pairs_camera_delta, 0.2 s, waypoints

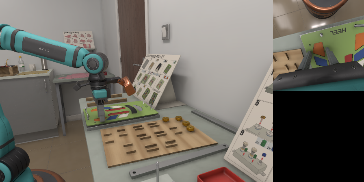R -149 107 753, 4 97 23, -34 -20 92, 48. Camera 310, -4 -97 -24

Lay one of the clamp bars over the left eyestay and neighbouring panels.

position x=+3 y=-33 z=-12 rotation rx=+0.4 ry=+0.0 rz=-0.3
